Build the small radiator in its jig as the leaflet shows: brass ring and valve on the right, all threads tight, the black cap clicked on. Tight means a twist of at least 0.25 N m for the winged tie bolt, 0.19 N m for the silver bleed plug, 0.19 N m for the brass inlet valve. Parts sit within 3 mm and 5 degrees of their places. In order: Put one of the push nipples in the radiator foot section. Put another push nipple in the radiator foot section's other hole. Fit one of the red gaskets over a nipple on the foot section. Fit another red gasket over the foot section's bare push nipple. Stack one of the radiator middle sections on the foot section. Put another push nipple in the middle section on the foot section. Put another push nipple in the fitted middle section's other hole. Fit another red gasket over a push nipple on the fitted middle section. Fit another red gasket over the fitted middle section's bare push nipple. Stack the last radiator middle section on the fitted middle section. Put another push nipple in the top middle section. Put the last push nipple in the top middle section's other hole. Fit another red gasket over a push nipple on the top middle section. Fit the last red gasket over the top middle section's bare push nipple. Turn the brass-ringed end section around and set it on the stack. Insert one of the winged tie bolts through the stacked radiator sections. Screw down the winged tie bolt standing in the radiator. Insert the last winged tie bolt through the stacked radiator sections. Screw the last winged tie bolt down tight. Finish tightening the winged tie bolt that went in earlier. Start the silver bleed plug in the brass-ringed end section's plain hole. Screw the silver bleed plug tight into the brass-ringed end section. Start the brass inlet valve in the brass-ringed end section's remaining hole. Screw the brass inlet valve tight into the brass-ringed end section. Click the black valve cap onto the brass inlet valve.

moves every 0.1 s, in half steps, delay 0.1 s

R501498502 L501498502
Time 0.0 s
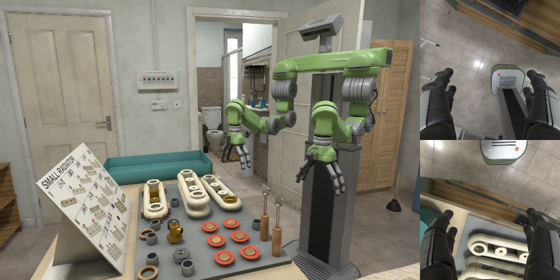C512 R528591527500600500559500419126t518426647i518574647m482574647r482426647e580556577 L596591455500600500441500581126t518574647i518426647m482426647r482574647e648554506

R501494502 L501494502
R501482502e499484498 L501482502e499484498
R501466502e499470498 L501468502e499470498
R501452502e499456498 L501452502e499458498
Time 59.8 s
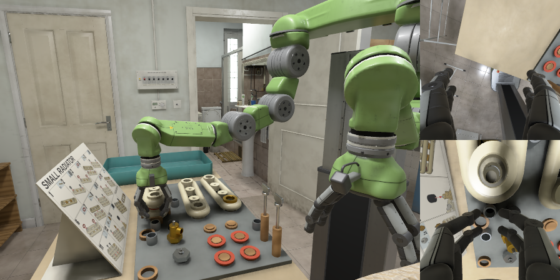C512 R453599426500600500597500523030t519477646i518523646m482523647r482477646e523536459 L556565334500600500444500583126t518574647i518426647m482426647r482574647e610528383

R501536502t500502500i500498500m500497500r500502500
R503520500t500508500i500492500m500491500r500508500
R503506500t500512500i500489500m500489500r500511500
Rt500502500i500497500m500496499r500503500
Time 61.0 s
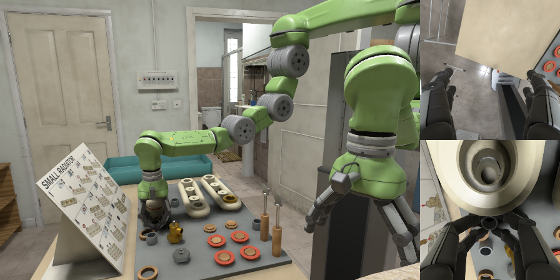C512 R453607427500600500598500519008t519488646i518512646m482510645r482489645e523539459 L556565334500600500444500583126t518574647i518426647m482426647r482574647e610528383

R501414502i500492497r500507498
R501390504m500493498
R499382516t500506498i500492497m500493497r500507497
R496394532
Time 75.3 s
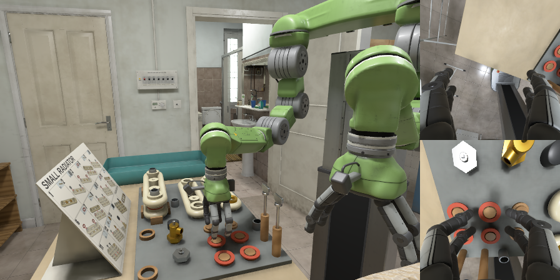C512 R502600406500600500476500597056t518464646i518536647m482536647r482464647e554542463 L556565334500600500444500583126t518574647i518426647m482426647r482574647e610528383

hold
R500500503
hold
hold
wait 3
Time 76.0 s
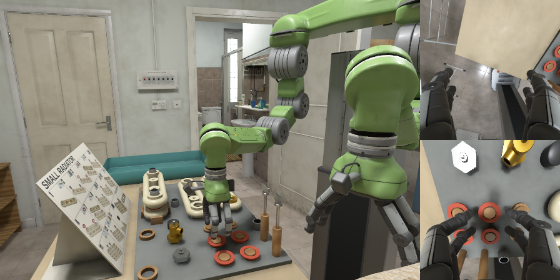C512 R501600407500600500476500597056t518464646i518536647m482536647r482464647e554542463 L556565334500600500444500583126t518574647i518426647m482426647r482574647e610528383

hold
R500524500
R500546500
R500548503
R500536503t500503500i500497500m500497500r500503500
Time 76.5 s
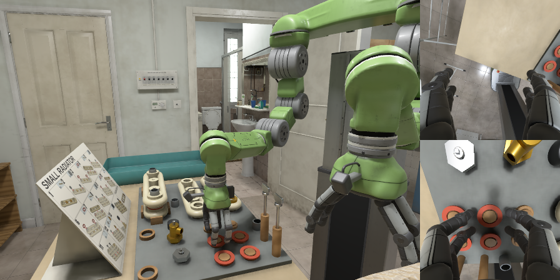C512 R501607406501600500476500597056t518464646i518536647m482536647r482464647e554543462 L556565334500600500444500583126t518574647i518426647m482426647r482574647e610528383

R501522502t500505500i500495500m500495500r500505500
Rm500495500r500505500
Rt500505500i500495500m500495500r500505500
Rt500505500i500495500m500495500r500505500
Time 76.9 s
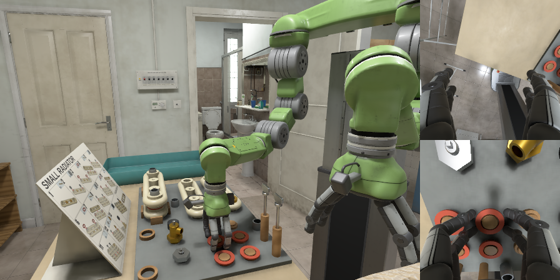C512 R501611406500600500476500597046t518469646i518531647m482531647r482469647e554545462 L556565334500600500444500583126t518574647i518426647m482426647r482574647e610528383

R501500502m500495500r500505500
Rt500506499i500490498m500490498r500510498
R501498502t500514496i500479493m500479493r500521493
R500484503t500517494i500474491m500475491r500525491
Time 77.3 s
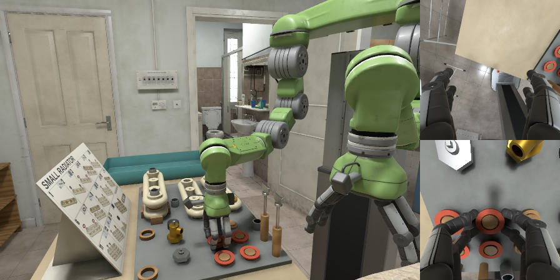C512 R501611406500600500476500597038t518473646i518527646m482527646r482473647e554545462 L556565334500600500444500583126t518574647i518426647m482426647r482574647e610528383

R496468505t500510497i500485496m500486496r500515495
R482448516t500506498i500490498m500491498r500511497
R463432531t499505499i500492498m500493498r500509498
R439424549t499505499m500493498
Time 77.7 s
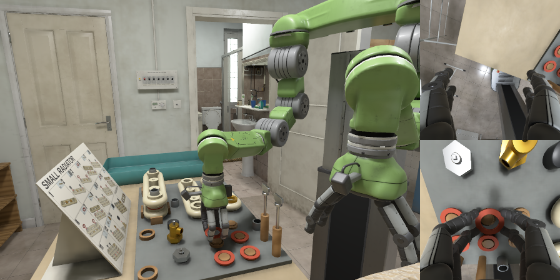C512 R498603408500600500476500597037t519474646i518526646m482526646r482474646e554543463 L556565334500600500444500583126t518574647i518426647m482426647r482574647e610528383

R421428564m500491498
R409434572t500507498i500490497r500511497
R404440576i500489497m500490497
R403450577
